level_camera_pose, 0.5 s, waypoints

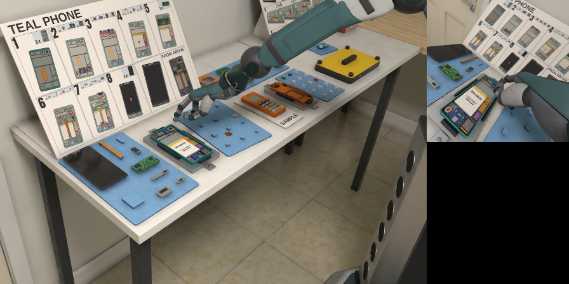R 2 646 976, -13 98 -18, -82 0 58, 0, tips 33 79 94, 29 110 121, 5 40 65. Base. Camera 1507, 4 58 81, 100 -7 0
R501662494487598482418500558000t500500500i500500500m500500500 B500500500

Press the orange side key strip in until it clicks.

R510665491489599500408489537000t499500500
